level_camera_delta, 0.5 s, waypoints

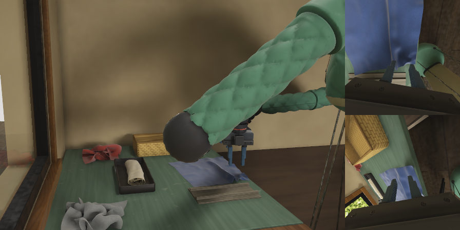R 241 393 1440, -60 79 -14, 80 61 3, 30. L 246 400 1194, 0 100 0, 100 0 -1, 36. Base. Camera 467, 0 18 98, 100 -1 0

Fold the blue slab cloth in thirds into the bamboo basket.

R509486464484529481504 L454484499499451500500 B500500500
